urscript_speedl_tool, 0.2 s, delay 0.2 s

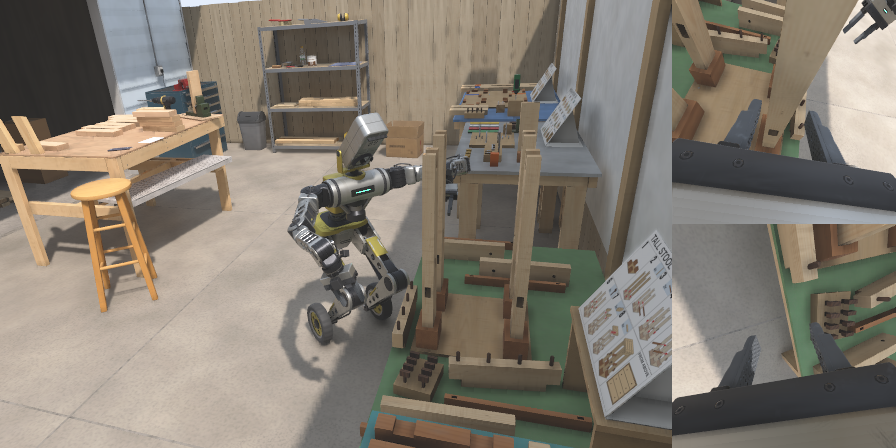R -5 868 1359, 41 91 -2, 88 -40 -26, 59. L 359 727 1729, -25 56 -79, -95 1 31, 52. Base. Camera 1107, -3 40 92, 100 7 0

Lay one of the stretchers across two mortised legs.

speedl(in_tool([0.000, 0.000, 0.000, 0.00, 0.00, 0.00]), a=5) # right
rq_move(118) # right
speedl(in_tool([-0.080, -0.022, 0.017, 0.22, -0.07, -0.30]), a=5) # left
rq_move(135) # left
set_base([0.000, 0.000, 0.00])
